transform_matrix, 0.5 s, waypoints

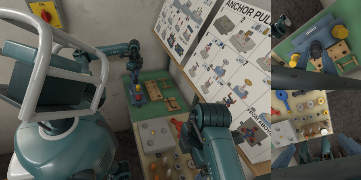R 383 -97 1122, 0 0 -100, 0 -100 0, 110. L 307 504 985, 0 0 -100, 71 70 0, 31. Base. Camera 202 -268 1605, 9 72 -69, 99 -16 -3
right matrix: 1.000 -0.002 0.000 0.383 -0.002 -1.000 0.001 -0.097 0.000 -0.001 -1.000 1.122; gripper: 0.110
left matrix: -0.702 0.713 0.001 0.307 0.713 0.702 0.001 0.504 0.000 0.001 -1.000 0.985; gripper: 0.031
base: 0.000 0.000 0.000

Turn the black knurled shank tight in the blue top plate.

left matrix: -0.921 0.391 -0.001 0.307 0.391 0.921 0.000 0.504 0.001 0.000 -1.000 0.984; gripper: 0.000
